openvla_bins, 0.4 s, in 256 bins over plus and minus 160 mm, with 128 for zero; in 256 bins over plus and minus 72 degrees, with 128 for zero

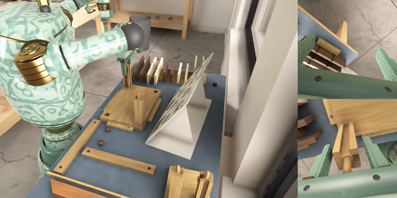R -116 -153 1124, 0 80 60, -31 57 -76, 56. L -241 -385 1217, 0 80 60, -19 -59 78, 110. Base. Camera 682, 0 -80 -60

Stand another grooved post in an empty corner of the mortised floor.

128 107 111 128 128 128 129 128 128 128 128 128 128 255 128 128 128
